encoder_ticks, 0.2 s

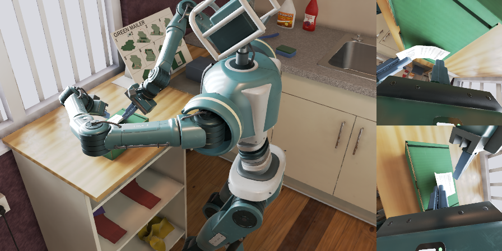R joints 115 12 -117 117 -122 58 34, 448 42 1014, 59 25 -77, 81 -14 57, 0. L joints 89 33 -96 76 -50 64 -55, 530 56 1003, -12 -66 -74, 99 1 -17, 0. Torso joints 417. Base. Camera -248 1047 1832, 33 -74 -59, -92 -40 -1
3359,2182,719,3379,664,2703,2434,0,3065,2424,959,2907,1482,2778,1425,0,417,0,0,2048

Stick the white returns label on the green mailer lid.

3337,2174,709,3380,632,2709,2455,0,3054,2409,956,2913,1472,2755,1436,0,417,0,0,2048
